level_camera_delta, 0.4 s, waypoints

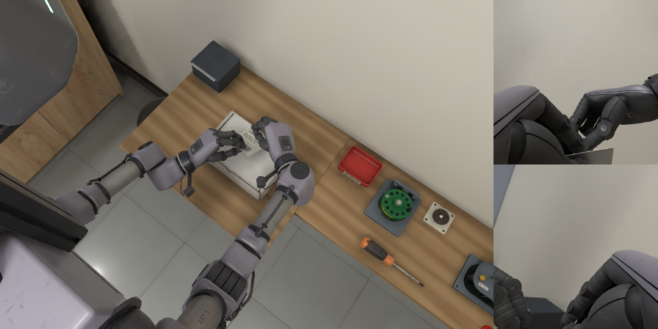R 39 975 480, -46 68 58, 2 -64 77, 0, tips 15 41 124, 21 51 125, 5 49 125, -12 41 61, -27 39 55. L -4 990 433, 90 39 20, -26 84 -48, 0, tips 15 -42 123, 21 -52 125, 5 -54 124, -12 -43 55, -28 -40 51. Base. Camera 1132, 1 93 36, 100 -1 0

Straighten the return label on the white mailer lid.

R500526498499501501500t501503498i500498499m500499500r500499500l500499500 L491525490500500500500t501494498i499507497m500504498r500500500l501501501 B500500500
